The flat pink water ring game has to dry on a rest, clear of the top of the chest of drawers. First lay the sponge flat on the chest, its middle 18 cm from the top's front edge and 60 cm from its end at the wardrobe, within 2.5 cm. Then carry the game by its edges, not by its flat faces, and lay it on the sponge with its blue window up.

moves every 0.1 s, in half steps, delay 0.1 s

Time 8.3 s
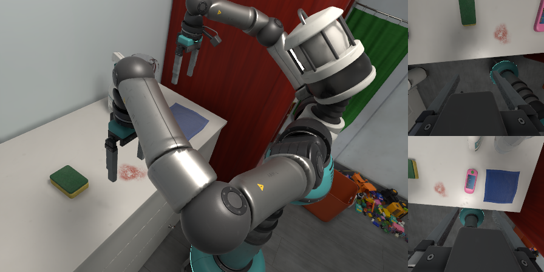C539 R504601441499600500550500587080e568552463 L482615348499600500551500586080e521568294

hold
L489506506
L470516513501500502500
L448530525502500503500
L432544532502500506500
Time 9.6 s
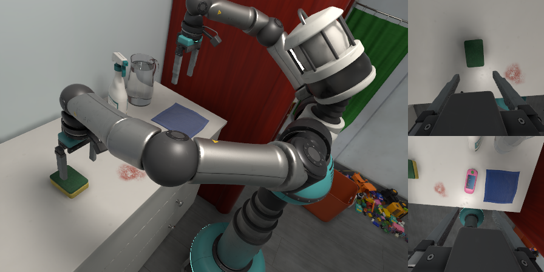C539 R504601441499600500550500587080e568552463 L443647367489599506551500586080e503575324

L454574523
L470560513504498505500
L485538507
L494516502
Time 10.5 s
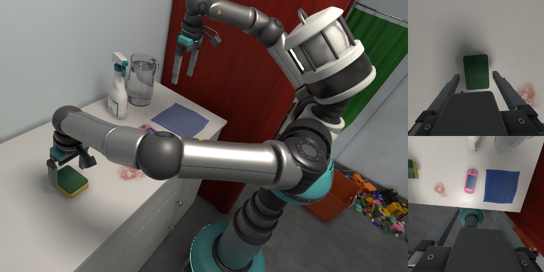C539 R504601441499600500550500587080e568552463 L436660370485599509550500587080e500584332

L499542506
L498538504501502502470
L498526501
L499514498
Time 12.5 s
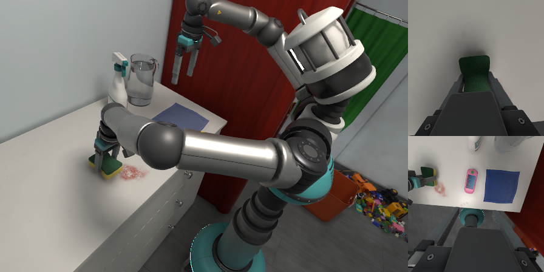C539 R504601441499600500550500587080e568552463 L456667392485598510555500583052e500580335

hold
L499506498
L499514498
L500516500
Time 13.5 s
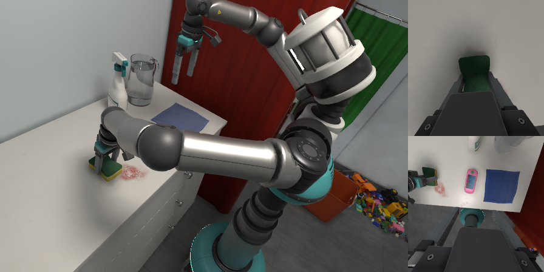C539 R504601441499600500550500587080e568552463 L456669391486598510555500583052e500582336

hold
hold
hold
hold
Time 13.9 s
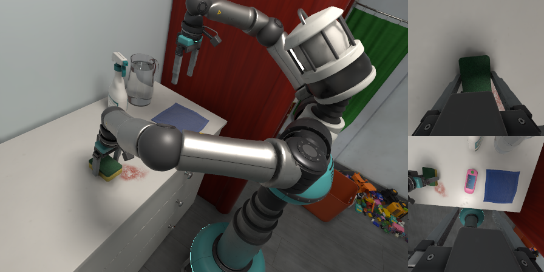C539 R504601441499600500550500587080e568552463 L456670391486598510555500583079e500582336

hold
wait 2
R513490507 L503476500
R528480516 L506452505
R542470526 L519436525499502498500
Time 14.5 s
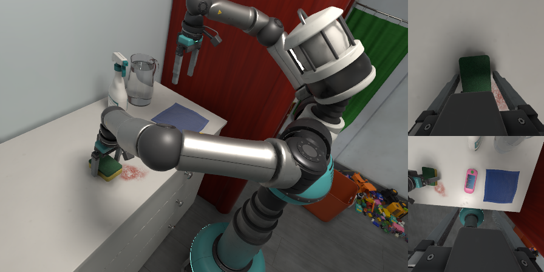C539 R506600442500600500550500587080e570551465 L456666392485598510555500583080e500579334

R550464532 L534436547496502495500e500460530
R553462533 L545452569495502494500
R550462529 L552472584495504494500
R541470524 L554490590494504492500
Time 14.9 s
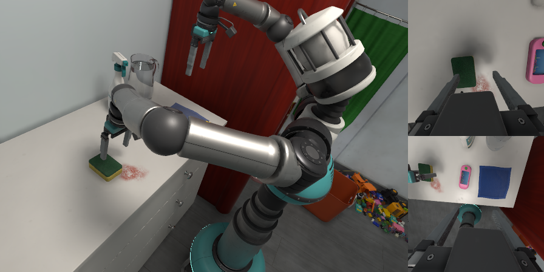C539 R517592448499600500550500587080e580548472 L464654403489599508557500582080e500573344

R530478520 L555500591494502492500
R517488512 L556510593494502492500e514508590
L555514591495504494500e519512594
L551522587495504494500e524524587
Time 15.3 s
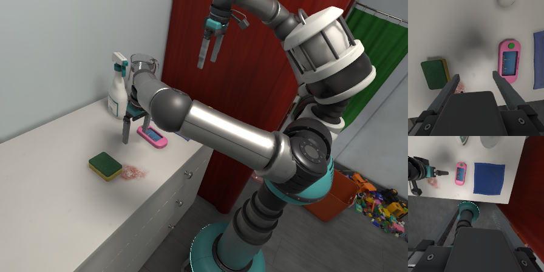C539 R523588452499600500550500587080e584547474 L477655424495600503559501581080e503575364

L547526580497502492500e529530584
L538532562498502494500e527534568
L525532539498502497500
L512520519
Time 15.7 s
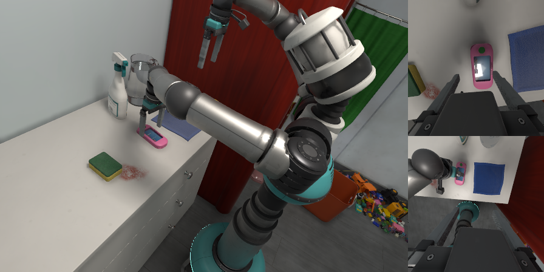C539 R522588452499600500550500587080e584548474 L486661439500600500560500580080e509583379

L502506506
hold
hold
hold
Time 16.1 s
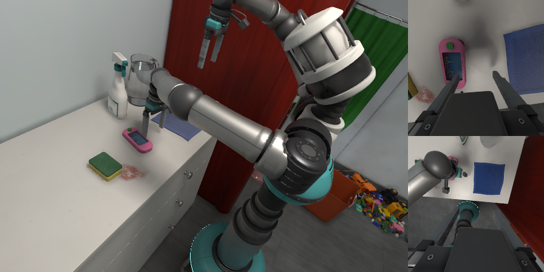C539 R522588452499600500550500587080e584547474 L487663441500600500560500580080e509583380

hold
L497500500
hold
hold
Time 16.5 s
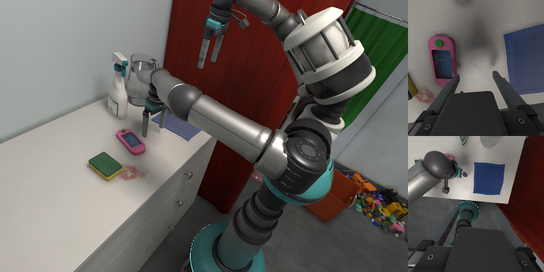C539 R522588452499600500550500587080e584547474 L486663440500600500560500580080e509583380

hold
L479498486500506500500
L454498470500510500500
L436500456500512500500
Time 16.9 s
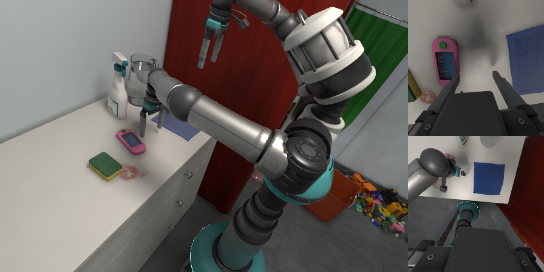C539 R522588452499600500550500587080e584547474 L482662437500600500563500577080e508584378

L429504451500514500500
L440512458500512500500
L457518470500508500500
L478524484
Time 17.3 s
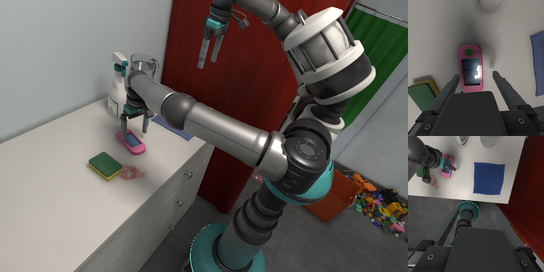C539 R522588452499600500550500587080e584547474 L469665428500600500570500572080e507588375

L492526496
L498524501
L501518502500500500475
L501512502
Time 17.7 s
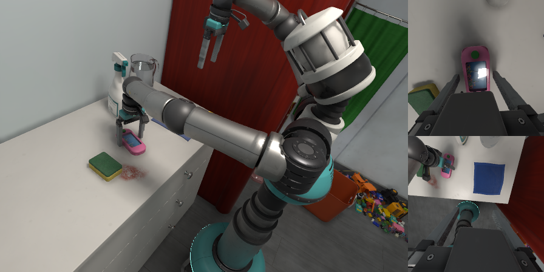C539 R522588452499600500550500587080e584547474 L468670428500600500570500571074e508592376

L501506502
hold
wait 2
L499500498500500500492
L499490498
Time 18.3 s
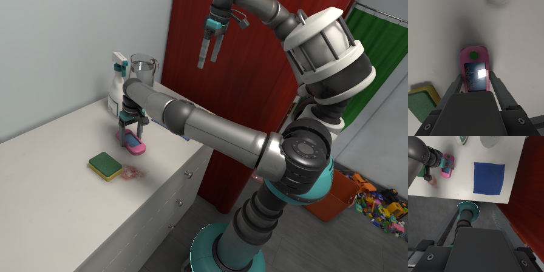C539 R522588452499600500550500587080e584547474 L468670428500600500570500571062e508593377

L498468494e491470489
L494444482500496500500
L488430464500492500500
L482436443500490500500
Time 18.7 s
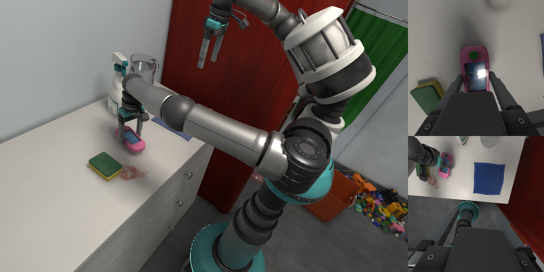C539 R522588452499600500550500587080e584547474 L467662425500600500569500573061e505584370

L476448425500490500500
L473468415500488500500
L471486409499488498500e490480427
L472502411499488498500e493490435
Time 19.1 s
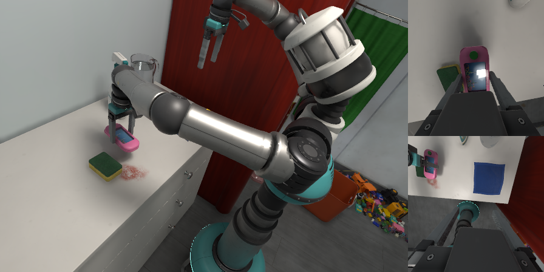C539 R522588452499600500550500587080e584547474 L461652408500600500562500578061e501577353

L475518418500490500500e495500441
L480532437500490500500
L488538461498492501500
L494528482498496501500
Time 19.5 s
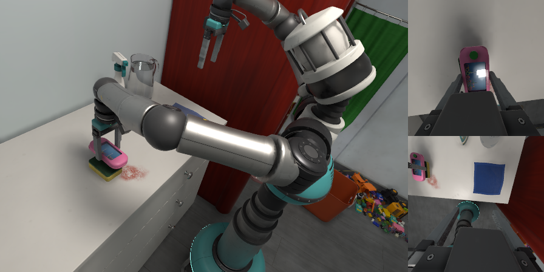C539 R522588452499600500550500587080e584547474 L456657393500600500556500583061e500579344

L498512494
hold
hold
hold
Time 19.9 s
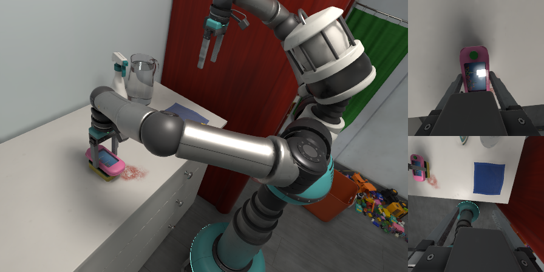C539 R522588452499600500550500587080e584547474 L456660391500600500555500584061e500580344

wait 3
L501498502
hold
hold
L500500500
L500502500
L500508500
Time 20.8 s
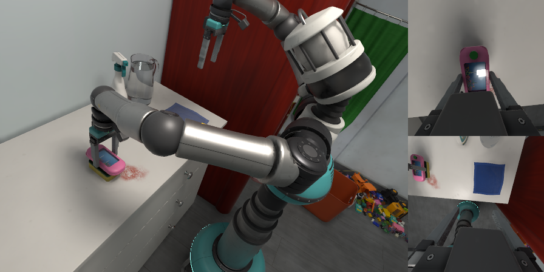C539 R522588452499600500550500587080e584547474 L456660391500600500555500584061e500580344

L500514500
L500514500
L500510500
hold
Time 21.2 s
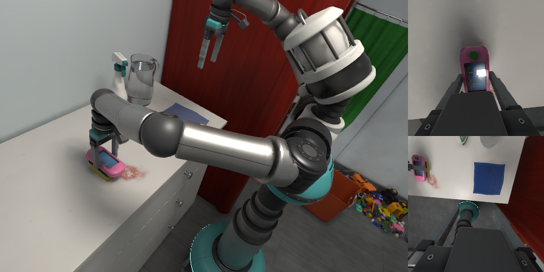C539 R522588452499600500550500587080e584547474 L456662391500600500555500584061e500582344

hold
hold
L500502500500500500519
L500500500
L500498500
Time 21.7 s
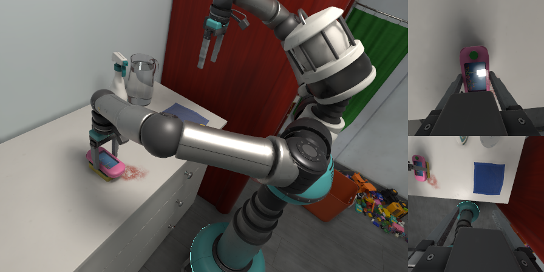C539 R522588452499600500550500587080e584547474 L456663391500600500555500584069e500582344

L500492500
L500472500
L500448497
L505424491
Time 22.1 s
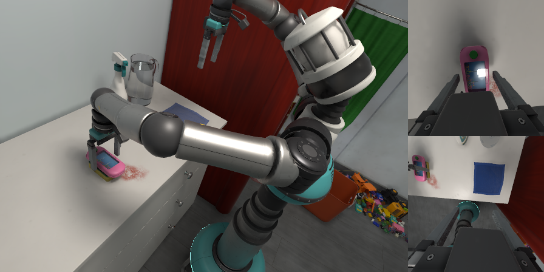C539 R522588452499600500550500587080e584547474 L456658391500600500555500584080e500579343

L511412481
L515420473e509452463
L515438471
L510468480
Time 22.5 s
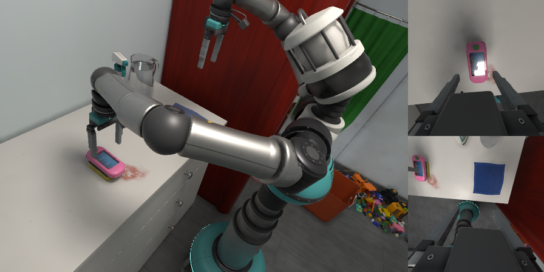C539 R522588452499600500550500587080e584547474 L459641387499600500555500584080e502569334

L504490492
hold
hold
hold
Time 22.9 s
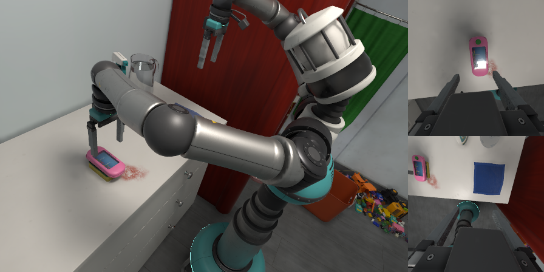C539 R522588452500600500550500587080e584547474 L460638385499600500555500584080e502569333

hold
hold
hold
hold
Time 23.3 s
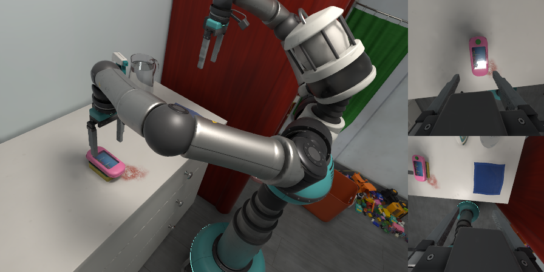C539 R522588452499600500550500587080e584547474 L460638385500600500555500584080e502569333

hold
hold
hold
hold
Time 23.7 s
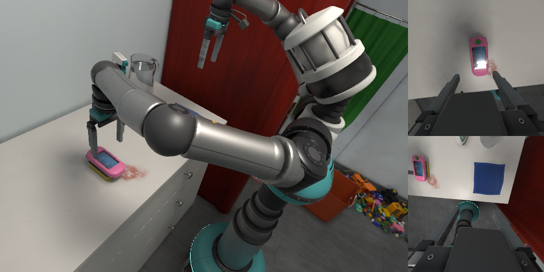C539 R522588452499600500550500587080e584547474 L460638385500600500555500584080e502569333

done
